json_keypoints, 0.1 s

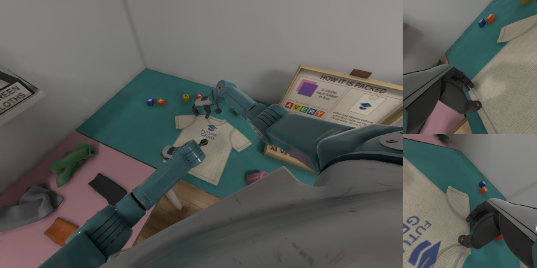R 595 -275 809, 0 1 -100, 77 64 0, 37, tips 15 20 124, 21 73 125, 4 73 125. L 408 -52 810, 0 0 -100, -82 -57 0, 37, tips 15 -21 125, 21 -73 126, 4 -73 125. Base. Head -26 56. Camera 108 -32 1426, 51 -25 -83, -44 -90 0
{"right": {"points": [595.0, -275.6, 929.0, 572.6, -293.3, 809.0, 616.7, -256.6, 809.1], "thumb": [15.0, 20.4, 124.2], "index": [21.1, 72.9, 124.9], "middle": [4.2, 72.8, 125.1]}, "left": {"points": [408.3, -52.2, 929.8, 385.0, -67.9, 809.8, 431.7, -35.8, 809.9], "thumb": [15.5, -21.2, 124.8], "index": [21.1, -72.8, 125.7], "middle": [4.3, -73.0, 125.1]}, "base": [0.0, 0.0, 0.000], "head": [-0.460, 0.972]}

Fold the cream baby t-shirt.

{"right": {"points": [594.9, -275.5, 923.0, 572.5, -293.4, 803.0, 616.8, -256.6, 803.1], "thumb": [15.2, 20.1, 124.3], "index": [21.0, 73.0, 124.9], "middle": [4.2, 72.9, 125.0]}, "left": {"points": [408.3, -52.1, 924.0, 384.8, -67.9, 804.0, 431.7, -35.7, 804.0], "thumb": [15.4, -20.3, 124.6], "index": [21.0, -72.4, 125.6], "middle": [4.3, -73.2, 125.1]}, "base": [-0.1, -0.1, 0.000], "head": [-0.458, 0.973]}
